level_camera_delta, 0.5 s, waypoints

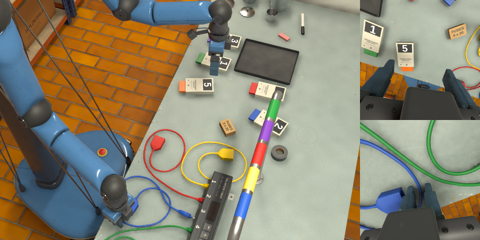R -198 1414 615, 0 100 0, -59 0 -81, 20. L 118 1205 1115, 0 100 0, -17 0 -99, 94. Camera 1427, -1 81 58, 100 1 0

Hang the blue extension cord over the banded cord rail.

R500500500500501500480 L500500500
